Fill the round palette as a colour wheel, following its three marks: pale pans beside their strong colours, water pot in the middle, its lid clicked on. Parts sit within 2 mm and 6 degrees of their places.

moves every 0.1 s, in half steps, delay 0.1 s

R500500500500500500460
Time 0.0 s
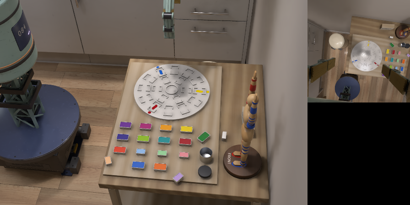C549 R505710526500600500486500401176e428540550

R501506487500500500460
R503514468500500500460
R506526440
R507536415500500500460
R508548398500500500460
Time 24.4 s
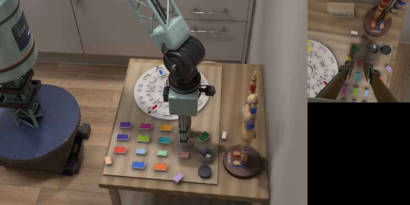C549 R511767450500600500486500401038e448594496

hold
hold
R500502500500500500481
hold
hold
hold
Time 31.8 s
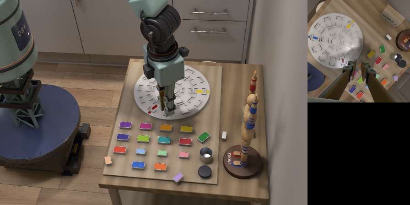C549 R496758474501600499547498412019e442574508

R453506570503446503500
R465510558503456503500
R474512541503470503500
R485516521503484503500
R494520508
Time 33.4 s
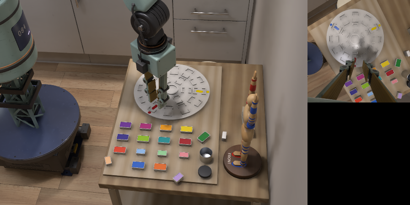C549 R489761485500600500570500429033e443572512

R551492419498562501500
R553496418498562499500
R551502419497560497500
R547508426497556497500
R542508436498548499500
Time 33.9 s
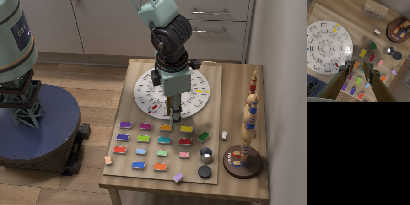C549 R502758464499600501522502402038e444581502

R532512451498536499500
R522516469495524497500
R510520485495512497500
R503522497
R500516500
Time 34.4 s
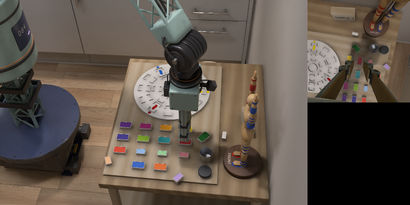C549 R511761451499600501486501401038e447591496

hold
hold
R500500500499500498500
hold
R500500500
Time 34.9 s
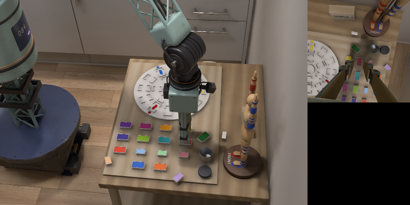C549 R511764450500600500486500401038e447591496

R501502502
R500510500
R500518500
R500518500
R500512500
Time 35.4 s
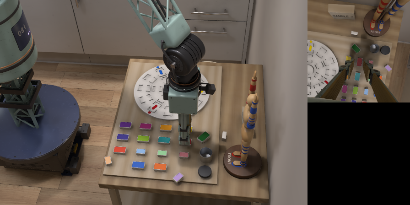C549 R511766450500600500486500401038e448593496

R500506500
hold
hold
hold
R500500500500500500481
hold
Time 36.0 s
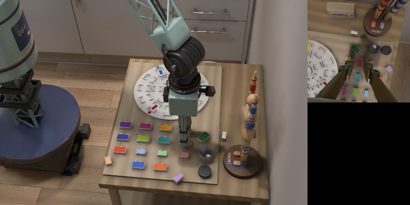C549 R511768450500600500486500401038e448594496

hold
hold
hold
hold
R500490500
R500470500
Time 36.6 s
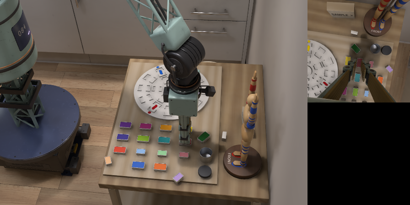C549 R511768450500600500486500401019e448594496

R494460508500494500500
R484466523500482500500
R473478543501468502500
R461482561501452502500
R453484574500442500500
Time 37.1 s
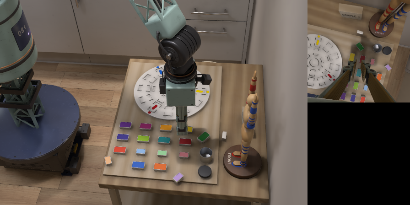C549 R509761454501600500495500400019e445585499

R449488581501440502500
R447492582501438502500
R449496581503438503500
R449500577503442503500
R455506569503446503500
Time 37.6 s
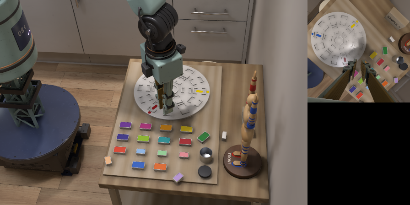C549 R496757474501600498547498412019e442572510

R464510556503456503500
R474512539503470503500
R486518523503484503500
R495522510503494503500
R501520502
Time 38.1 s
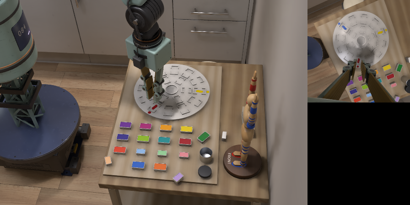C549 R486760490501600499578499438019e442568515

R502514499
R500506500500500500500
hold
hold
hold
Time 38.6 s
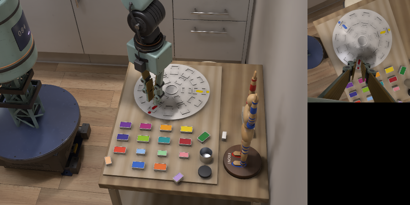C549 R486763490500600500579500439019e444571514

R510492485500512500519
R522484467500526500500
R534482444500540500500
R544484429500552500500
R551488419500560500500
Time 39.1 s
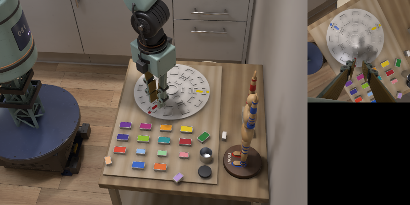C549 R489761485500600500570500429029e443572512

R553492418499562498500
R553498418498562499500
R551502419498562499500
R547506426498556499500
R540508436497548497500
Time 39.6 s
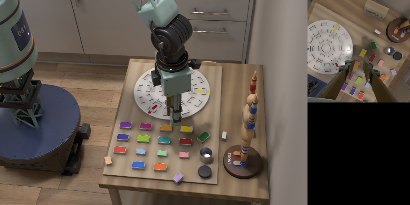C549 R504759462499600501516502401038e444582502

R530512452495536497500
R522516469495524497500
R512520484497512497500
R503522495
R500516500
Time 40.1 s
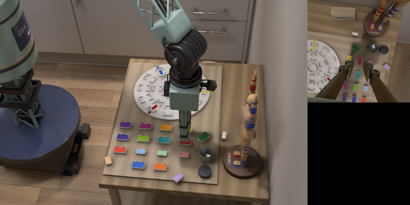C549 R511762450499600501486501401038e447591496

hold
hold
R500500500
R500502500
R500510500
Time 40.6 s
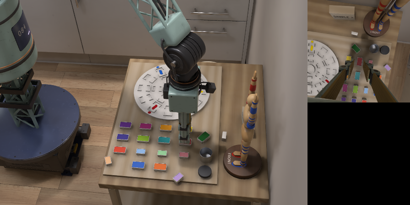C549 R511764450500600500486500401038e447591496

R500518500
R500520500
R500514500
hold
hold
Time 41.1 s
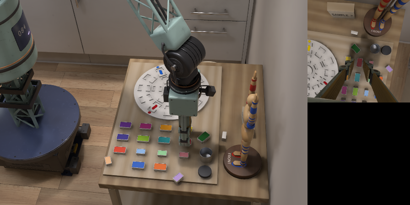C549 R511767450500600500486500401038e448594495

hold
R500500500500500500481
hold
hold
hold
hold
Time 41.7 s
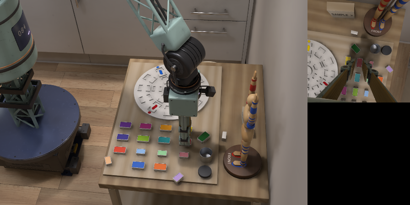C549 R511768450500600500486500401029e448594495

hold
R500498500
R500480500
R499462502500498500500
R490460515500488500500
R480472533500476500500
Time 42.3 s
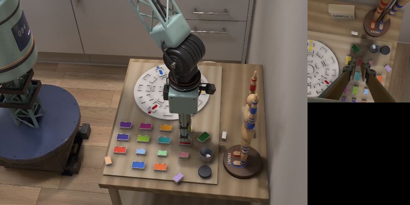C549 R511765450500600500486500401019e447591496

R466482554500460500500
R455482569501448502500
R450486579501440502500
R449490581501438502500
R447494582501438502500
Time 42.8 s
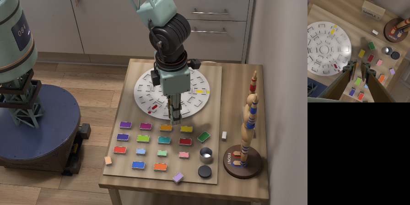C549 R502758465501600499525499403019e443578504

R449500581503438503500
R453504574503444503500
R458508564503452503500
R468510549503464503500
R480514531503476503500
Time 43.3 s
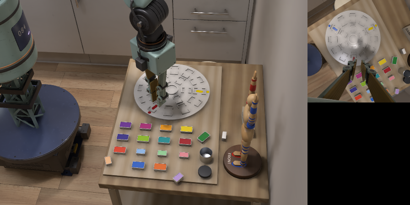C549 R490758484502600499568498427019e442568514

R489518513503488503500
R497520505
R500520500
R502512499
hold
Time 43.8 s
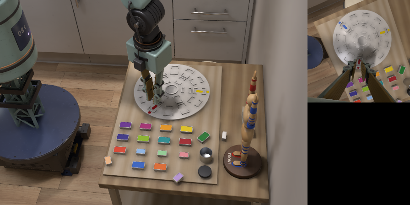C549 R486763490500600500579500438019e444571514

R500502500
hold
hold
R510490485500512500519
R522482467500524500500
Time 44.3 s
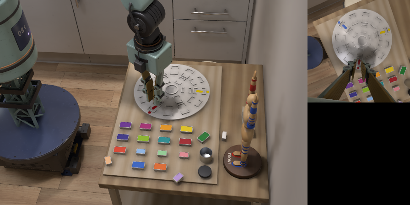C549 R486763490500600500579500438019e444571514

R534480444500540500500
R545484431500552500500
R550488421500560500500
R551492419500562500500
R553498416498562499500
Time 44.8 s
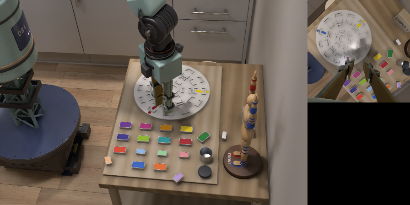C549 R494759477499600501554501416038e443574508

R551502419498562499500
R548506428497556497500
R542510436495548497500
R530512452495536497500
R520516469497524497500
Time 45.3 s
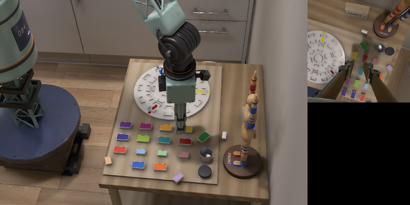C549 R508759455499600501497501400038e445586499

R510518485497512497500
R505522494
R502516499
hold
hold
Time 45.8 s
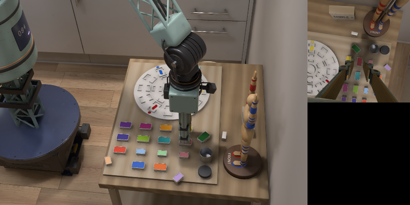C549 R511764450500600501486501401038e447592496

hold
R498510501
R498520501
R500522500
R500514500
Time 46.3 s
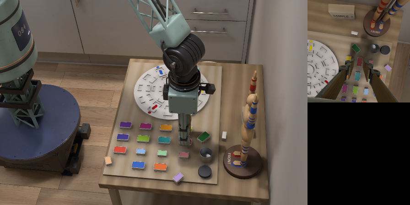C549 R511766450500600500486500401038e447593496

hold
hold
hold
R500500500500500500481
hold
hold
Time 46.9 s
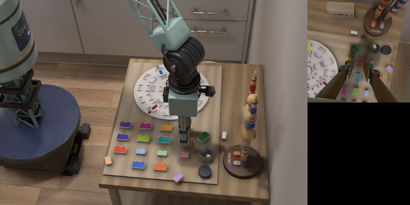C549 R511768450500600500486500401038e448594495

hold
R501498502
R501480502
R499462502500498500500
R489460513500488500500
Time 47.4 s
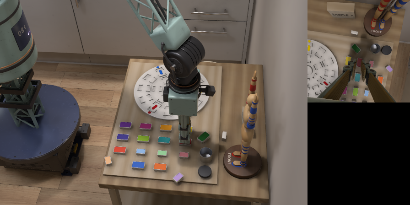C549 R511767451500600500486500401019e448593496

R480472531500476500500
R467482553501460502500
R457482569501448502500
R450486579501440502500
R447490582501438502500
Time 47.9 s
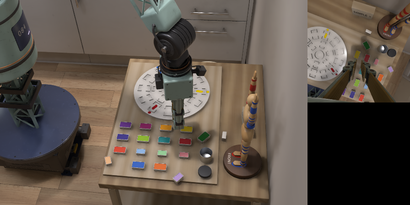C549 R505759461501600499514499401019e444581502

R447494582502438501500
R448500580503438503500
R452504572503444503500
R461508565503452503500
R470510548503464503500
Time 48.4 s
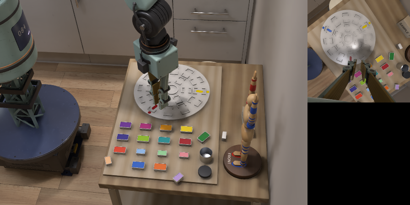C549 R492758480501600499561498421019e441569512

R480514531503476503500
R489520513503488503500
R497520505
R500516500
R500512500
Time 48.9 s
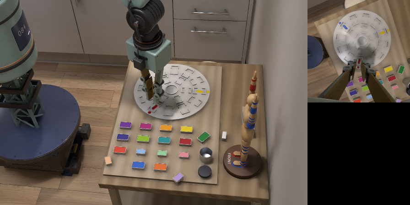C549 R486762490500600500579500439019e443570515

hold
hold
hold
R510492485500512500519
R522484467500526500500
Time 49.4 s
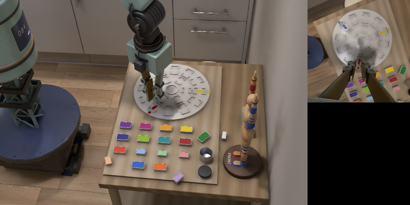C549 R486763490500600500579500438019e444571514

R534480444500540500500
R545484431500552500500
R552488420500560500500
R551492419498562499500
R553496416498562499500
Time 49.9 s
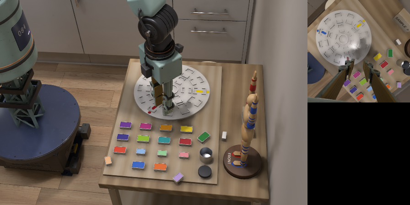C549 R495759475499600501549501413038e443575508

R551502419498560499500
R547508426498556499500
R540510436497550497500
R532512451495536497500
R522516469495524497500
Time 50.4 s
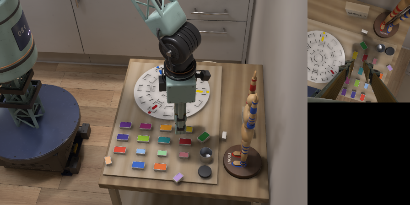C549 R508759455499600502497502400038e445586499

R513520486
R503522495497502497500
R500516500
hold
hold
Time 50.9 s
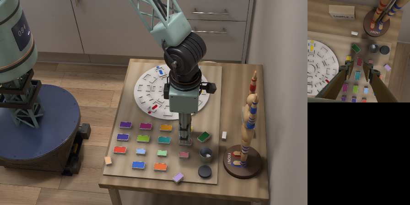C549 R511764450500600500486500401038e447592496

hold
R500510500
R500518500
R500520500
R500512500
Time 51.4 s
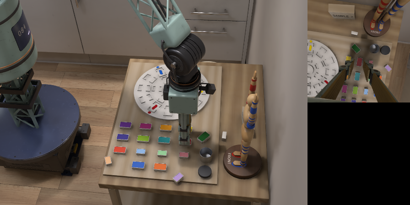C549 R511765450500600500486500401038e448593496

R501506502
hold
hold
hold
R500500500500500500481
hold
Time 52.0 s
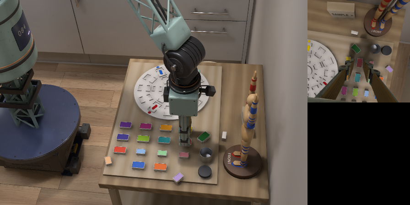C549 R511768451500600500486500401038e448594496

hold
hold
hold
hold
R500498500
R500480500
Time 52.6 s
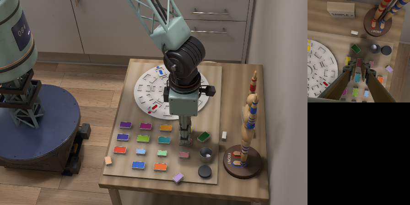C549 R511768451500600500486500401019e448594496

R497462503500498500500
R490460515500488500500
R480474531500476500500
R467482553501460502500
R455482569501448502500
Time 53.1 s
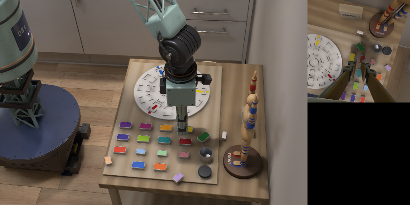C549 R508760455501600499499499400019e446587499

R450486579501442502500
R446490580502438501500
R449494581502438501500
R448498580503438503500
R453504574501444504500
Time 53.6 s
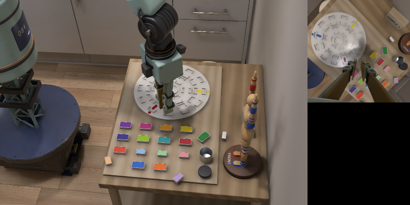C549 R496757474502600499547498412019e442573509

R460508564503452503500
R470510548503464503500
R477514529503476503500
R488520516503488503500
R497522505
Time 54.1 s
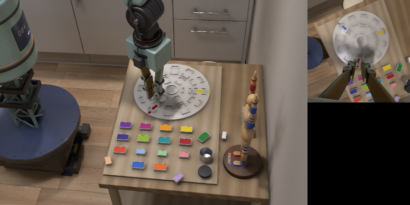C549 R486760490501600499578499438019e442568515

R502518499
R502510499
R500504500
hold
hold
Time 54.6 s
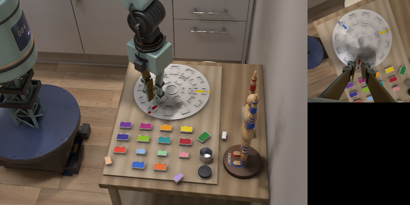C549 R486763490500600500579500438019e444571514

hold
R510494485500512500519
R521488465500524500500
R534486444500540500500
R544488429500552500500
R551494419500560500500
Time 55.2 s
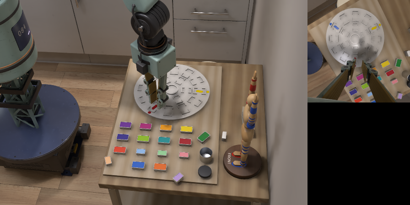C549 R490761483500600500567500426033e443572512

R553498416499562498500
R553502416498562499500
R551506417498562499500
R549512424497556497500
R541516434495548497500
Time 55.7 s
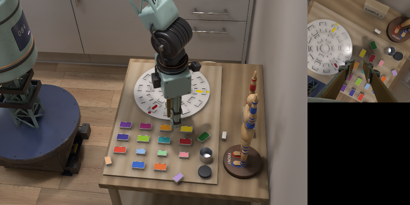C549 R504761461499600502516502401038e445583501

R532518451495536497500
R522522467495524497500
R508524485497512497500
R503524495
R500514500
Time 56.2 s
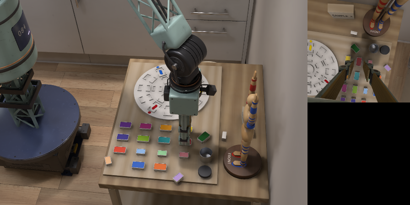C549 R511766450499600501486501401038e447594495

hold
hold
hold
R500512500
R500520500
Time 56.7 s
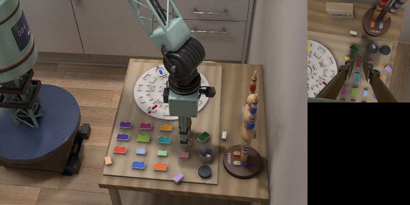C549 R511767449500600500486500401038e448594495

R500520500
R500512500
hold
hold
R500500500
